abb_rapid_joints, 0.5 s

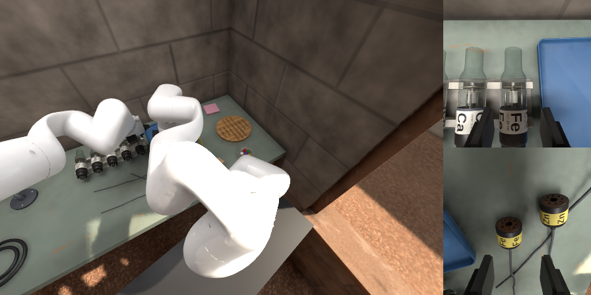R joints -69 -62 66 135 69 98 84, 400 -141 83, -6 31 -95, -93 33 17, 46. L joints 36 21 7 101 -33 35 55, 573 -81 104, 50 -9 -86, -17 -99 0, 46. Camera -44 -48 650, 48 -40 -78, -64 -77 0
T_ROB_R: MoveAbsJ [-68.8,-62.4,66.3,134.5,68.9,97.8,83.7], vmax, fine, tool0;
T_ROB_R: g_MoveTo 46.2;
T_ROB_L: MoveAbsJ [35.7,21.1,7.1,101.4,-32.7,35.2,55.4], vmax, fine, tool0;
T_ROB_L: g_MoveTo 46.0;

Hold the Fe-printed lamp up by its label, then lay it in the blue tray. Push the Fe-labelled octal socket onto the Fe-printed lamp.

T_ROB_R: MoveAbsJ [-69.7,-63.7,72.1,137.2,73.7,94.3,82.2], vmax, fine, tool0;
T_ROB_L: MoveAbsJ [36.1,23.9,5.6,103.5,-35.4,31.0,58.2], vmax, fine, tool0;
